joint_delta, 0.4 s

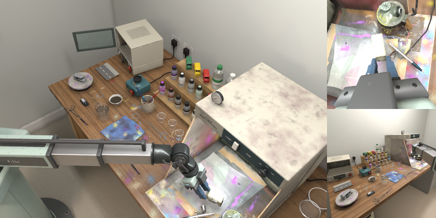R joints -2 94 164 164 -16 -64 30, 983 -13 872, 50 -22 -84, -41 -91 0, 27. Camera 872 -554 1957, -7 66 -74, 99 11 0

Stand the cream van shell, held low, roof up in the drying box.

R492519460460517488465496
